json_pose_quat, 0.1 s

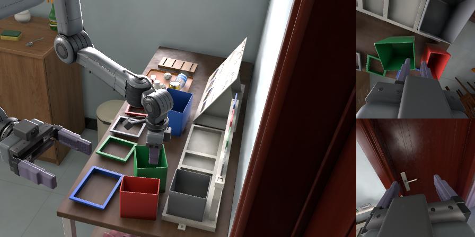R 438 -246 1286, 100 0 -4, 0 -100 0, 94. L 409 175 961, 0 0 -100, 37 -93 0, 29. Base. Camera 815 -651 1797, -30 75 -59, 90 44 9
{"right": {"position": [0.438, -0.246, 1.286], "rotation": [0.002, -0.720, 0.000, -0.694], "gripper": 0.094}, "left": {"position": [0.409, 0.175, 0.961], "rotation": [0.000, 0.982, 0.191, -0.002], "gripper": 0.029}, "base": [0.000, 0.000, 0.000]}

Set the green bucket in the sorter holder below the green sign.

{"left": {"position": [0.407, 0.176, 0.956], "rotation": [0.000, 0.963, 0.270, -0.002]}}
